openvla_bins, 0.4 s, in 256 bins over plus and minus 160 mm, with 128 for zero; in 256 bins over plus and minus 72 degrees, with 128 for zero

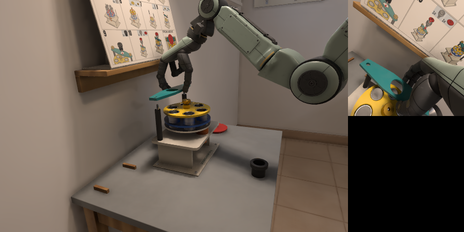R 7 -96 762, 5 96 29, -90 -9 44, 48, tips 20 23 149, 31 92 150, 8 89 150, -13 51 67. Camera 397, -6 -94 -32

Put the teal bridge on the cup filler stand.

126 129 139 128 127 128 74 128 128 128 128 128 128 128 128 128 128 128 128
